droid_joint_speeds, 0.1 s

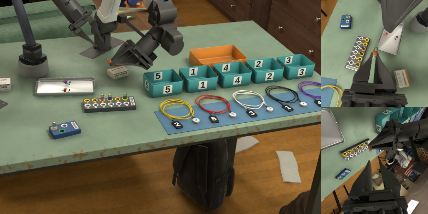R joints 68 -3 104 50 125 101, 263 30 180, 69 15 -71, 44 69 58, 23. L joints 19 23 100 68 42 64, 303 52 115, -37 -66 -65, -79 59 -15, 11. Camera 1239 -1146 882, -45 72 -52, 83 55 5

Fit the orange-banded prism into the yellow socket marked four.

[0.02, 0.11, 0.03, -0.11, 0.05, 0.00, 0.70, -0.03, -0.02, 0.01, 0.03, -0.08, 0.07, 0.99]
